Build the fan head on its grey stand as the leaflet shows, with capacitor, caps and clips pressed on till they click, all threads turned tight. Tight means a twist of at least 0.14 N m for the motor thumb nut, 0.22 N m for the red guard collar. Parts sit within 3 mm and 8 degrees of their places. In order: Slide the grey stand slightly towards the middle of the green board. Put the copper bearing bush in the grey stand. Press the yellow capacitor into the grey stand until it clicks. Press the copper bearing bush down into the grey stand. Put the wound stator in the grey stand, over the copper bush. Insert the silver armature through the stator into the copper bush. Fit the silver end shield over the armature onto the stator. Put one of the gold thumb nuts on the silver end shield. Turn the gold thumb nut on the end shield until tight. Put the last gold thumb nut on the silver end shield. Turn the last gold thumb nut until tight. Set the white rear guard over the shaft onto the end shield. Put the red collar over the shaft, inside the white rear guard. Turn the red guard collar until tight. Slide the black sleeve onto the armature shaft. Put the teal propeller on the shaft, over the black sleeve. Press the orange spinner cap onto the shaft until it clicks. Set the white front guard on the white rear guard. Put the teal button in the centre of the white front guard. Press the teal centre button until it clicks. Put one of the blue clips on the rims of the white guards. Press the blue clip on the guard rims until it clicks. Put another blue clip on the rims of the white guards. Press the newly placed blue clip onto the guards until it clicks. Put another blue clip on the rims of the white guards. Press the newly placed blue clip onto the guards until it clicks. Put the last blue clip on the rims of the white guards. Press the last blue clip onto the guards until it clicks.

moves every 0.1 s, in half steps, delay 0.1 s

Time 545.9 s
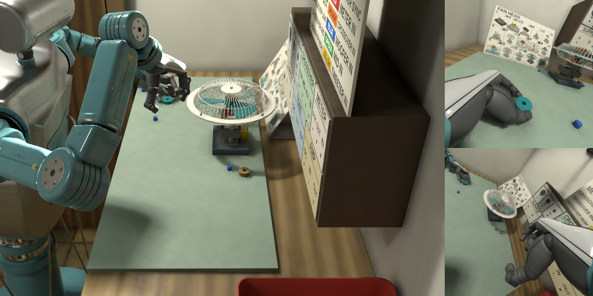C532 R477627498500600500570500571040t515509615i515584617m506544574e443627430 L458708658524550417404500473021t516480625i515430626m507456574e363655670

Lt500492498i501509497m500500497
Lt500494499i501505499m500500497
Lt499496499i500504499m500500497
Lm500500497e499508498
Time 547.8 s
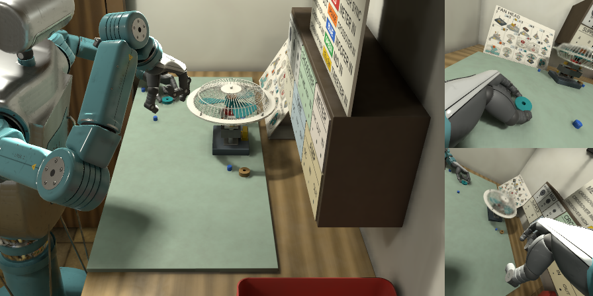C532 R477627498500600500570500571040t515509615i515584617m506544574e443627430 L458708658524550417404500473021t516479624i515431625m507456567e362660668

L500482500505500502500
L502474499510502502500t500495499
L502470499513502504500t501495499i501505499m500500501
L504476498518504504500
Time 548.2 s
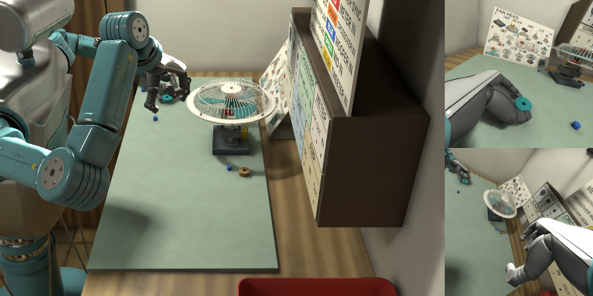C532 R477627498500600500570500571040t515509615i515584617m506544574e443627430 L458704658522555419404500474020t515479624i515431626m507456566e360656668

L505488497521506505500i501506498
L509496495526510507500
L511496495533510508500i500505499
L511496495536510509500
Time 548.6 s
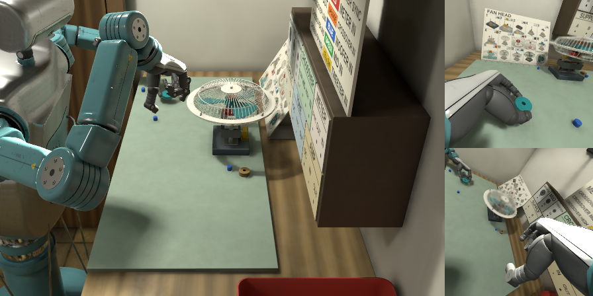C532 R477627498500600500570500571040t515509615i515584617m506544574e443627430 L459702658515569429402500479021t515479624i515431625m507456567e362649670

L511496495537512506500
L511498495537512506500
L512498494537512506500
L512496494536512504500
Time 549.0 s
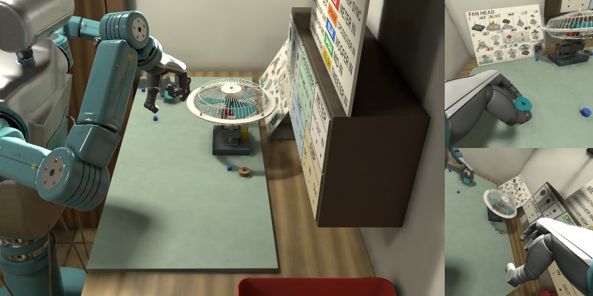C532 R477627498500600500570500571040t515509615i515584617m506544574e443627430 L461702658506586450401500487021t515479624i515431625m507456567e365644671

L511498495538510503500
L510498493538510503500
L510498493537512502500
L510500493537512502500
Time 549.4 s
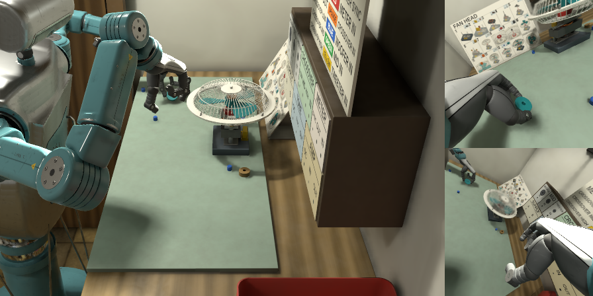C532 R477627498500600500570500571040t515509615i515584617m506544574e443627430 L463702657501597475400500495021t515479624i515431625m507456567e369640672

L510500493538512501500
L508500494538512501500
L508500494538510499500
L510500493537510497500
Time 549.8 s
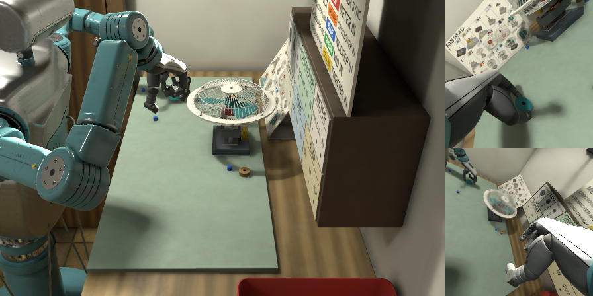C532 R477627498500600500570500571040t515509615i515584617m506544574e443627430 L465702657500600502400500504021t515479624i515431625m507456567e372640673

L508500494537512497500
L508502494537512497500
L508504494537512497500
L508504494538512496500
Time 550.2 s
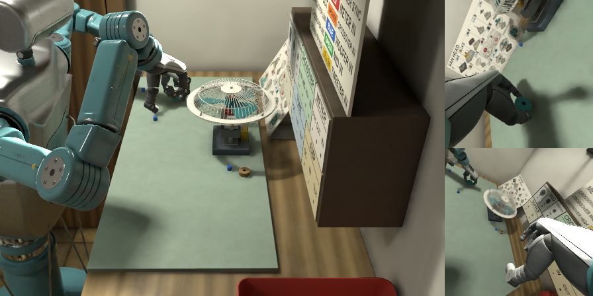C532 R477627498500600500570500571040t515509615i515584617m506544574e443627430 L467702656503596529401500512021t515479624i515431625m507456567e377640674

L508502494538510494500
L508502494537510493500
L506504495537512493500
L506506495537512493500
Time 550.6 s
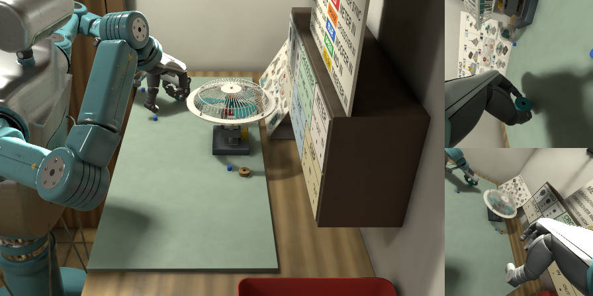C532 R477627498500600500570500571040t515509615i515584617m506544574e443627430 L469702656511584553402500520021t515479624i515431625m507456567e382641674

L508504494536512491500
L506504495534510492500
L506504495534510492500
L505504497529510492500
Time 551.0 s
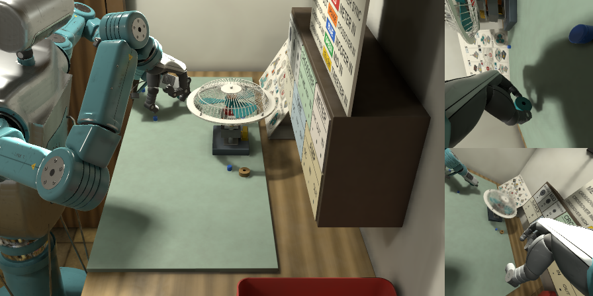C532 R477627498500600500570500571040t515509615i515584617m506544574e443627430 L471702656521567572404500528021t515479624i515431625m507456567e388644674

L505504497523508493500
L504502498515504495500
L502500499510502497500
hold
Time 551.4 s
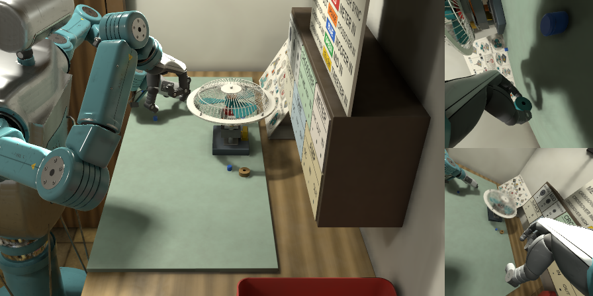C532 R477627498500600500570500571040t515509615i515584617m506544574e443627430 L472703655527554580405500533021t515479624i515431625m507456567e391645674

hold
hold
L500504500
L501506502
L501508502
